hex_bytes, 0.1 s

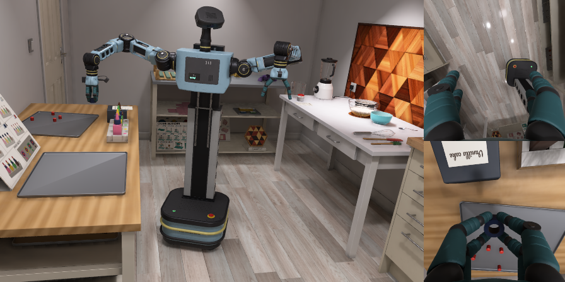R -634 509 2004, -1 100 0, 13 1 -99, 5, tips 19 -11 130, 19 11 130, -19 12 130, -19 -13 130. L 341 359 1754, 0 100 0, -99 0 15, 112, tips 19 66 131, 19 -66 131, -19 -66 131, -19 66 131. Base. Camera 1482, 2 33 94, 100 -7 0

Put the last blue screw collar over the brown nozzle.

8B48FD7A58048015EFFFF8008008008008008008008008008008008008017FC802800800800000800800800800800800800800800800800800800800800
